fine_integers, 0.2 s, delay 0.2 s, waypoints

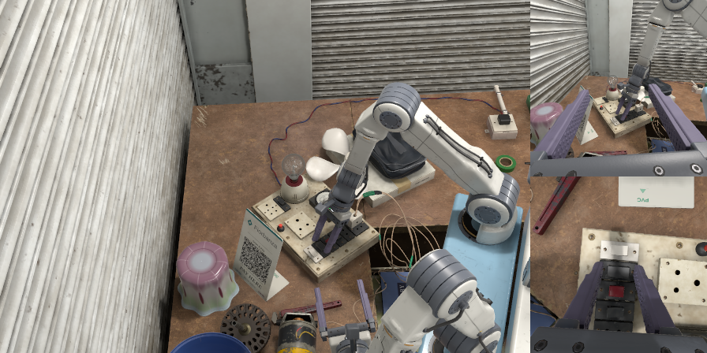R 690 -130 77, 23 35 -91, 84 -55 0, 42. L 550 194 402, 44 -90 -7, -89 -44 12, 80. Camera 361 921 1635, 28 -60 -75, -94 -35 -7
68955,-13026,7680,-25384,-13784,-5540,4155,54970,19431,40188,16299,-8832,14083,8000

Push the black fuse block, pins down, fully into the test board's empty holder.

69144,-12733,9455,-25372,-13798,-5445,4155,54961,19464,40176,16299,-8834,14083,8000
